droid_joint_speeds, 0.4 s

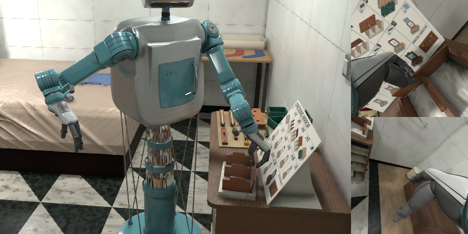R joints -46 31 74 124 79 -81 -23, 189 -540 239, -1 1 -100, 100 -1 -1, 96, tips 15 -12 123, 21 106 124, 4 106 125. L joints 42 0 -47 70 0 -94 75, 516 65 79, -16 -6 -99, -81 -56 16, 1, tips 15 -38 124, 21 -54 125, 5 -54 125. Torso joints 398. Base. Camera 1348 -1089 832, -70 61 -38, 66 75 1

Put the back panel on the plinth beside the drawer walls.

[0.00, 0.00, 0.00, 0.00, 0.00, 0.00, 0.00, 0.00, 0.000, 0.000, 0.000, 0.000, 0.000, 0.000, 0.000, 0.000, 0.000, -0.07, -0.04, -0.20, 0.06, -0.31, 0.01, 0.21, 1.00, 0.000, 0.000, 0.000, 0.000, 0.000, 0.000, 0.000, 0.000, 0.000, 0.000, 0.000, 0.000, 0.000]
